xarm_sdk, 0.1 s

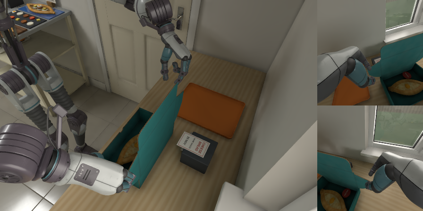R 735 -293 263, -2 46 -89, 100 -2 -3, 11, tips 21 36 153, 23 80 155, 9 54 93. L 702 115 269, 0 -35 -94, -100 5 -2, 14, tips 21 -34 153, 23 -82 155, 9 -54 93. Base. Camera 919 -467 783, -28 61 -74, 89 45 3
right.set_servo_cartesian([734.6, -292.9, 263.3, -178.1, -27.2, 87.9])
right.set_gripper_position(81)
right.move_thumb(21.3, 35.6, 153.4)
right.move_index(23.4, 80.3, 154.6)
right.move_middle(8.5, 54.2, 93.3)
left.set_servo_cartesian([701.9, 115.4, 269.4, -178.8, -20.4, -93.5])
left.set_gripper_position(101)
left.move_thumb(21.4, -33.6, 153.3)
left.move_index(22.8, -82.1, 155.2)
left.move_middle(8.8, -54.2, 92.8)
base.move(0.0, 0.0, 0.0)

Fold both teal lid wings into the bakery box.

right.set_servo_cartesian([734.7, -292.9, 263.3, -178.1, -27.1, 87.9])
right.set_gripper_position(80)
right.move_thumb(21.1, 35.4, 153.8)
right.move_index(23.3, 80.6, 154.7)
right.move_middle(8.5, 54.2, 93.4)
left.set_servo_cartesian([733.9, 124.8, 272.5, -179.4, -25.8, -91.9])
left.set_gripper_position(68)
left.move_thumb(21.3, -37.3, 152.3)
left.move_index(23.8, -75.7, 153.7)
left.move_middle(8.8, -54.2, 91.3)
base.move(-0.1, -0.1, 0.0)
